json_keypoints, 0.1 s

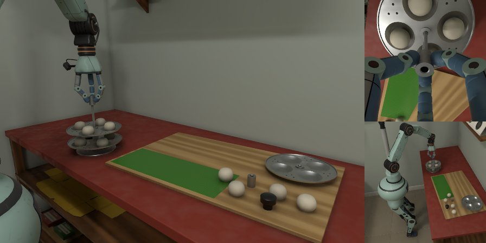R 431 300 196, 0 -2 -100, 100 -9 0, 16, tips 0 -16 146, 13 8 146, -14 8 146. Base. Camera -65 -573 362, 72 64 -26, 66 -75 -1
{"arm": {"points": [431.8, 302.2, 316.5, 413.6, 301.4, 196.5, 449.2, 298.2, 196.5], "thumb": [0.0, -16.2, 146.2], "index": [13.0, 8.0, 146.1], "middle": [-14.1, 8.0, 146.4]}, "base": [0.0, 0.0, 0.000]}

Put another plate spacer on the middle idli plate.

{"arm": {"points": [431.8, 302.2, 310.0, 420.8, 300.7, 190.0, 442.1, 298.9, 190.0], "thumb": [0.0, -1.4, 138.5], "index": [-4.5, -2.2, 135.3], "middle": [4.1, -3.8, 134.5]}}
